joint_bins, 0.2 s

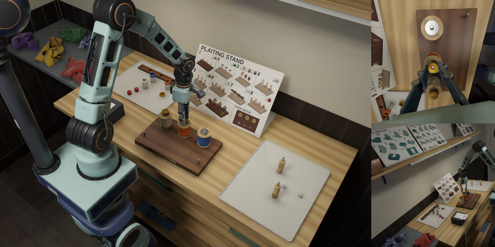R joints -10 27 -18 119 14 36 56, 448 -37 128, 0 0 -100, -96 -29 0, 28. Torso joints 442. Base. Camera -352 -660 1103, 56 43 -71, 60 -80 -1

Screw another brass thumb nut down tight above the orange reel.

112 132 107 126 146 133 201 43 128 128 128 128
